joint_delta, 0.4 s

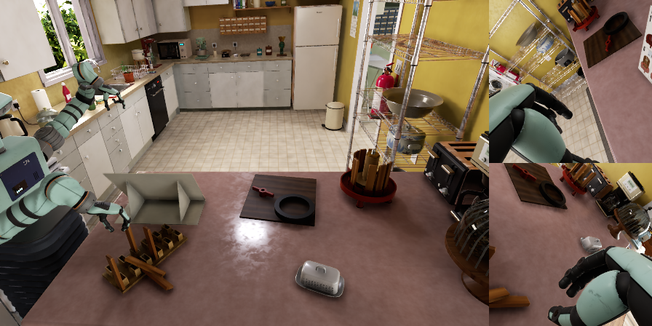R joints 78 54 -36 65 101 -96 32, 639 -293 290, 0 0 -100, 95 32 0, 21, tips 13 23 105, 20 56 105, 6 56 105. L joints 104 100 -49 114 146 -133 104, 359 349 455, -1 0 -100, -96 -29 0, 39, tips 13 -4 105, 13 -75 105, 5 -36 62. Torso joints 319. Base. Camera 1120 -918 879, -11 86 -50, 99 9 -5

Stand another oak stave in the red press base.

R469427519465528535326501t500500500i500500500m500500500 L501500500500500500501500t500500500i500500500m500500500 B500500500
